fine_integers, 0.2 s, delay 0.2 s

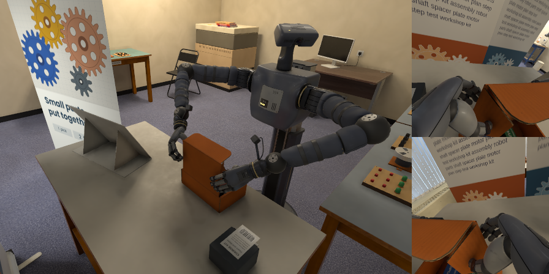R 593 -57 971, -5 79 -61, 100 6 0, 49, tips 14 13 124, 21 77 125, 4 77 125, -12 78 122, -28 79 109. L 583 144 973, 4 -80 -60, -100 -5 0, 48, tips 14 -14 124, 21 -77 125, 4 -77 125, -13 -77 122, -28 -81 109. Base. Camera 1104 671 1559, -57 -66 -49, -77 64 3
59303,-5683,97107,-16176,-17076,-7982,4871,1353,1348,12437,2113,7703,12520,438,7736,12501,-1216,7775,12159,-2751,7899,10914,58286,14450,97298,17128,-16373,8507,4769,1410,-1424,12424,2094,-7706,12512,408,-7680,12539,-1283,-7715,12170,-2755,-8078,10944,0,0,0

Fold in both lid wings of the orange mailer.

59450,-4426,96960,-16199,-17064,-7987,4400,1492,1153,12443,2111,6971,12518,440,7014,12500,-1215,6951,12161,-2747,7070,10912,58529,13209,97206,17143,-16358,8523,4272,1459,-1212,12429,2092,-6994,12511,410,-6851,12539,-1282,-6888,12171,-2757,-7400,10942,0,0,-3
